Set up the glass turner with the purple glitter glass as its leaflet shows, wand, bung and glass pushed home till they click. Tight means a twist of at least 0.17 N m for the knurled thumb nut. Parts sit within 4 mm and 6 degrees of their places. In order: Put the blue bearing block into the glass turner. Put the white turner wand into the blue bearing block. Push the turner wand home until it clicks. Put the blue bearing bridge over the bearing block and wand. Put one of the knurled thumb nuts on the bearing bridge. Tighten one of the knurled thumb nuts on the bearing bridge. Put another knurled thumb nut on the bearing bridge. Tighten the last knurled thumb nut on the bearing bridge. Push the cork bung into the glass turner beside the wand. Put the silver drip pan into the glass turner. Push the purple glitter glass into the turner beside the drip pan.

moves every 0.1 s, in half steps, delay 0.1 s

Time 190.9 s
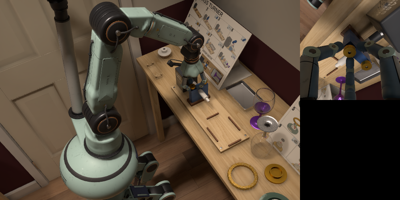C549 R515744471500600501551499586030t500477646i520512646m480512647e453632437

R500500500500390500500
R500500500500388500500
R500500500501388498500
R500500500501390498500
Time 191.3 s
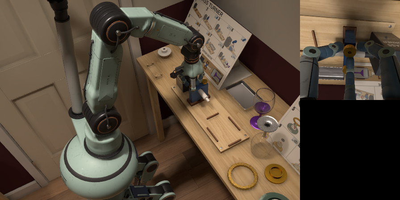C549 R515744471500600501470499595030t500477646i520512646m480512647e453632437

R500500500500390500500
R500500500500390500500
R500500500500392500500
R500500500500390500500t500505500i497498500m505497499
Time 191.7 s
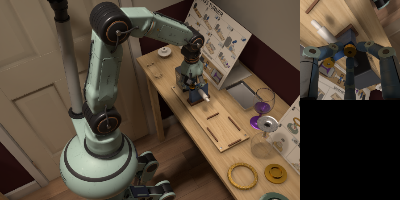C549 R515744471500600501409500542030t500477646i520512646m480512647e453632437

R500500500501392498500
R500500500503398499500t500505500i497498500m505497500
R500500500500436500500t500505500i496498500m504498500
R500500500500476500500t500502499i498499499m502499499
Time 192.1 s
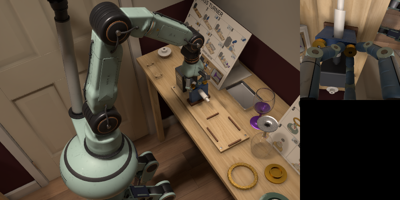C549 R515744471500600501403500475022t500482647i517510647m484509647e453632437

Rt500505497i493496497m507496496
Rt500509495i489492493m512493493
R500500500500508500500t500510495i488492493m514493493
R500500500500544500500t500508496i490494495m511495494
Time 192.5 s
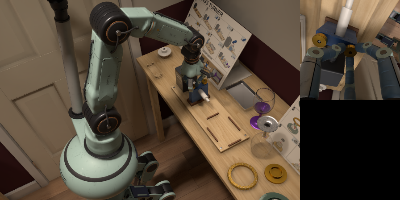C549 R515744471500600501403500475019t500483646i516509646m485508646e453632437

R500498500500582500500t500506498i493496497m508496496
R500498500499600502500t500507497i492496496m509495495
R500500500499602502500t500508497i490495495m510494495
R500500500500604500500t500509496i488494494m511493494
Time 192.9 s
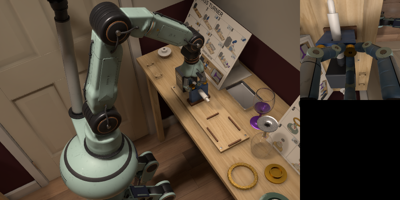C549 R515744471500600501406499533020t500483646i517509646m485509646e453632437

R500498500500604500500t500510496i487494494
R500498500499604502500
R500500500499602502500
R500500500499602502500
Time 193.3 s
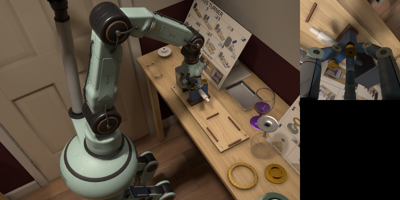C549 R515744471500600501465499594019t500483646i516509646m485509646e453632437

R500500500500604500500
R500500500500604500500
R499500502499602502500
R499500502499602502500
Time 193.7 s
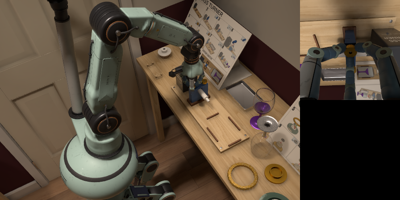C549 R515744471500600501541499591019t500483646i516509646m485509646e453632437

R500500500500604500500
R502500501500602500500
R502500501499602502500
R502500501499602502500
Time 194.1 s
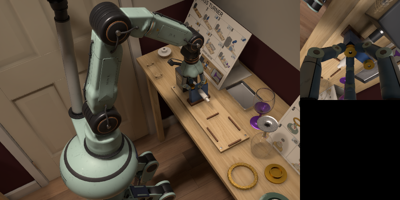C549 R515744471500600501594500535019t500483646i516509646m485508646e453632437

R502500501500602500500
R500500500500602500500
R500500500500602500500
R502500501498602499500
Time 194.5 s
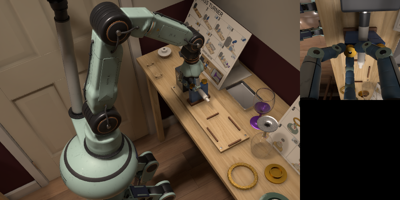C549 R515744471499600501595501469019t500483646i516509646m485508646e453632437

R502500501498602499500
R502500501500604500500
R503500499500604500500
R503500499500602500500
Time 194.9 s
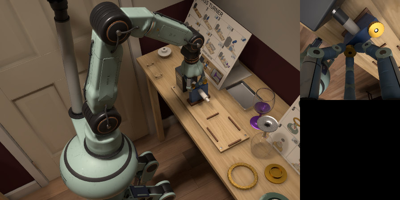C549 R515744471500600501546501411019t500483646i515509646m485508646e453632437

R500500500500602500500
R500498500500602500500
R500500500499602502500
R500500500499602502500
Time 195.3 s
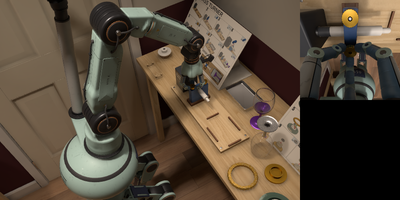C549 R515744471499600501461501408019t500483646i515510646m485509646e453632437

R500498500500596500500
R500498500500560500500
hold
R500500500t500508496i491495496m511494495
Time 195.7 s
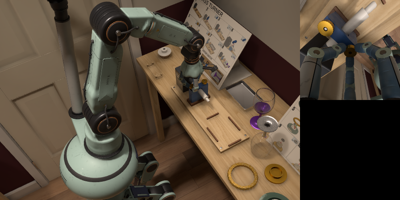C549 R515744471500600501424501435019t500483646i515510646m485509646e453632437

Rt500506497i493496497m509495496
Rt500505498i495497498m507496497
Rt500502499i498499499m502499499
R500500500500494500500t500499500i501500500m499500500
R500500500500454500500t500497500i502501500m497501500
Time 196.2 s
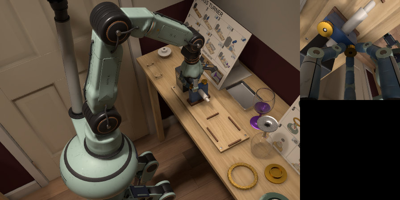C549 R515744471500600501429500430022t500482647i517511646m483509646e453632437

R500500500500412500500t500496500i503502500m497502500
R500500500500394500500
R500500500501390498500t500497500i501500500
R500500500501390498500i501500500
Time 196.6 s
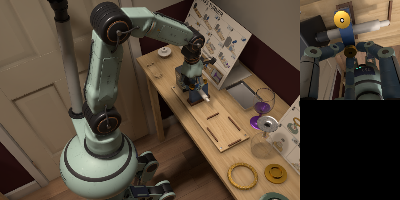C549 R515744471500600501500501400029t500478646i519512646m481511646e453632437

R500500500500390500500
R500500500500390500500m499500500
R500500500502390501500
R500500500502390501500
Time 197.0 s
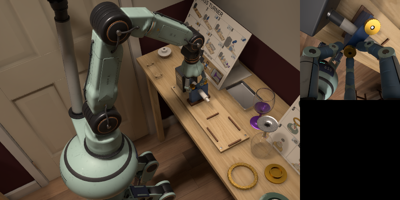C549 R515744471499600501574501433030t500477646i520512646m480511646e453632437

R500500500501390498500
R500500500501390498500
R500500500500390500500
R500500500500390500500
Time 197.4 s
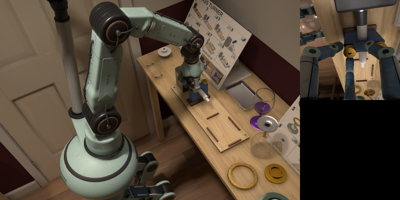C549 R515744471500600500600500509030t500477646i520512646m480511646e453632437

R500500500500390500500
R500500500500390500500
R500500500500390500500
R500500500500390500500
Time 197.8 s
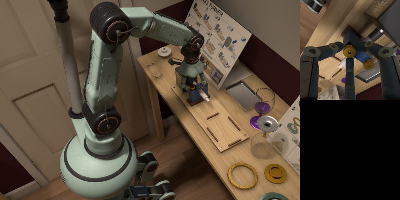C549 R515744471500600500568500573030t500477646i520512646m480511646e453632437

R500500500502388501500
R500500500502388501500
R500500500501392498500m500501500
R500500500501390498500
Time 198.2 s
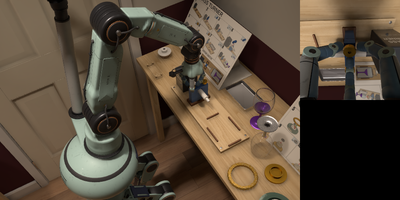C549 R515744471500600501491499600030t500477646i520512646m480511646e453632437

R500500500500390500500
R500500500500390500500
R500500500501390498500
R500500500501390498500
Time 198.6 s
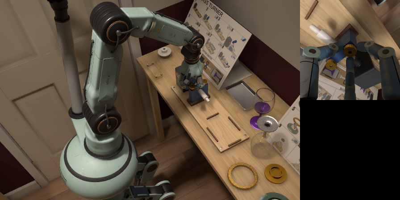C549 R515744471500600501421499561030t500477646i520512646m480512646e453632437

R500500500500390500500t500505500i496497500m504497500
R500500500500388500500
R500500500500396500500t500505500m504497500
R500500500501436498500i500499500m504498500
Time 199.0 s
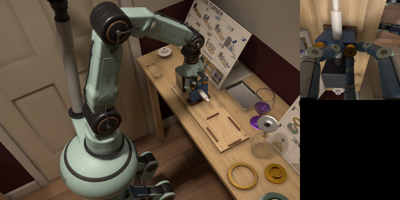C549 R515744471500600500402500478022t500481647i517510647m483509647e453632437

R500500500500478500500t500499500i501500500m505498500
Rt500504499i494496498m505498498
R500500500500500500500t500508496i489493494m508496495
R500500500500508500500t500509496i488493494m508496495
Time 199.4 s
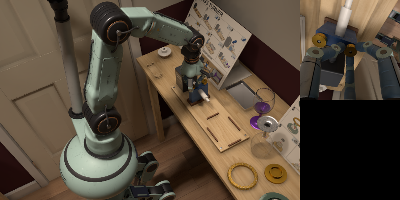C549 R515744471500600500403500474020t500482647i517510647m485508647e453632437

R500500500500544500500
R502500501500582500500t500507497i490494495
R500498500500600500500i489494495m509495496
R500498500500602500500t500508496i488493494m510494495
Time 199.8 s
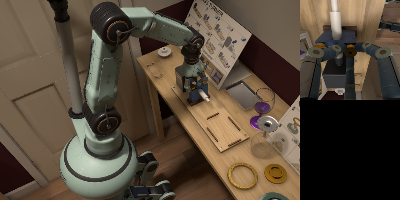C549 R515744471500600501406500534020t500483646i516509646m485509646e453632437

R500500500500602500500t500510496i486493493m511493494
R500500500500602500500i486492493
R500500500499602502500
R500500500499604502500m512493494
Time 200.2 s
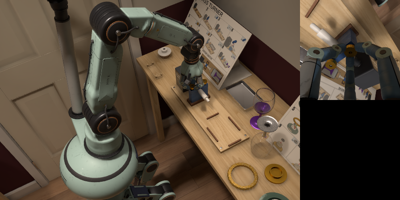C549 R515744471500600501448499585019t500483646i516509646m485508646e453632437

R500500500500604500500
R500498500500602500500
R500500500499602502500
R500500500499604502500
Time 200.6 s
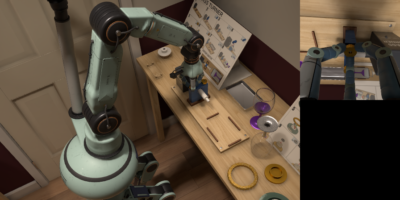C549 R515744471500600501523499597019t500483646i517509646m486508646e453632437

R500500500500602500500
R499500502500604500500
R500500500500602500500
R502500501500602500500
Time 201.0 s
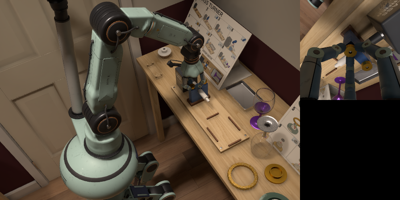C549 R515744471500600501589500545019t500483646i517509646m486508646e453632437

R502500501499600502500
R500500500499602502500
R500500500500604500500
R502500501500604500500t500511495i485494493m511493494
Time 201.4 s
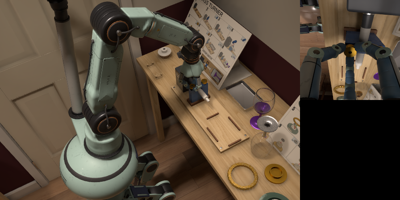C549 R515744471500600501595501469019t500482647i516508646m486508646e453632437

R502500501500604500500
R502500501500600500500
R502500501500602500500
R502500501500604500500i488492494
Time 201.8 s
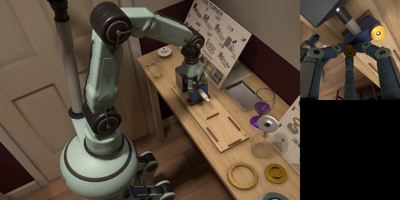C549 R515744471500600501555501417019t500483647i515510646m484507646e453632437

R500500500497604501500
R500500500497602501500
R502500501500602500500
R502500501500602500500
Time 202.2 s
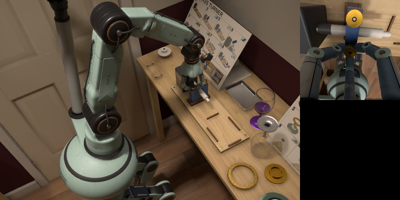C549 R515744471499600501471501404019t500483646i515509646m485508646e453632437

R500500500500602500500
R500500500500596500500
R500500500500560500500
R500500500500522500500
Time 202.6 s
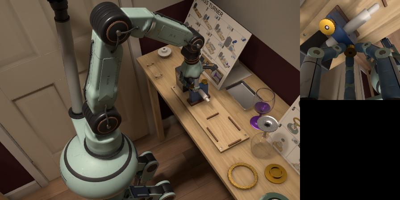C549 R515744471500600501425501434019t500483646i516509647m485508646e453632437

hold
hold
Rt500508496i490494495m510495495
R500500500499492502500t500503499i497498499m503498499
R500500500500452500500t500499500i501500500m499500500
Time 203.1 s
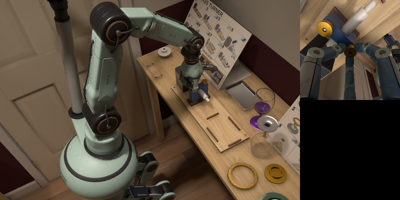C549 R515744471500600501425501434019t500483646i516509647m485508646e453632437

R500500500500412500500t500497500i503501500m497502500
R500500500500394500500t500495500i504502500m496503500
R500500500501392498500
R500500500501390498500i502501500
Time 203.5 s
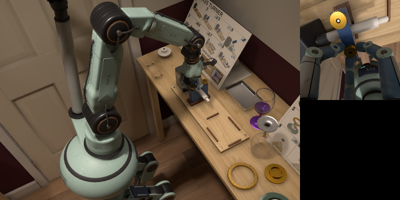C549 R515744471500600501490501401028t500478647i519512647m481510647e453632437

R500500500500388500500
R500500500500388500500m500501500
R500500500502390501500
R500500500502390501500t500499500
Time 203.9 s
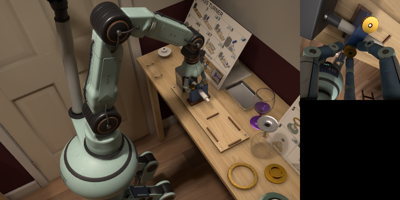C549 R515744471500600500560500420030t500477647i520512647m480511647e453632437

R500500500500392500500
R500500500501392498500
R500500500501390498500
R500500500500392500500
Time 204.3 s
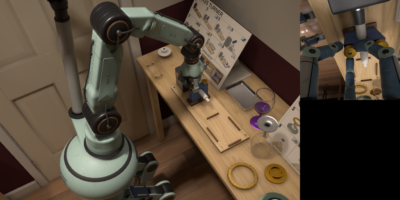C549 R515744471500600501600500490031t500476647i520512647m480512647e453632437

R500500500500390500500
R500500500500388500500
R500500500500388500500
R500500500500392500500
